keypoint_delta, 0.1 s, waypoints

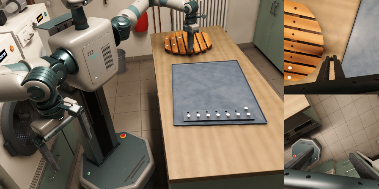R -289 548 463, 0 100 0, -56 0 -83, 128. L 237 700 1380, 0 100 -1, 31 -1 -95, 14. Base. Camera 791, -7 60 79, 99 12 0

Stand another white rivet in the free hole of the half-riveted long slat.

R500500499 L473503616496500514504499489 B500500500
